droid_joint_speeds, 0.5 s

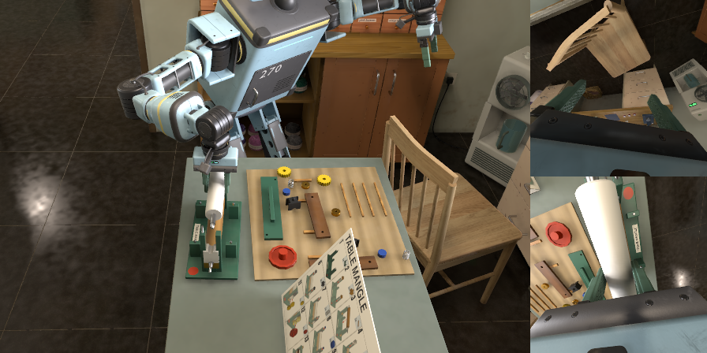R joints 104 79 -68 95 -91 101 55, 449 -526 202, 0 0 -100, -64 -77 0, 43. L joints 132 73 -81 121 -92 103 -109, 443 385 311, 31 15 -94, -42 91 1, 110. Torso joints 423. Base. Camera 1301 -1105 1128, -57 50 -65, 64 77 4

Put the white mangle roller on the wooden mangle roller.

[-0.25, 0.05, -0.10, 0.01, -0.05, -0.35, -0.04, 0.70, 0.00, 0.00, 0.00, 0.00, 0.00, 0.00, 0.00, 0.00, 0.000, 0.000, 0.000, 0.000]
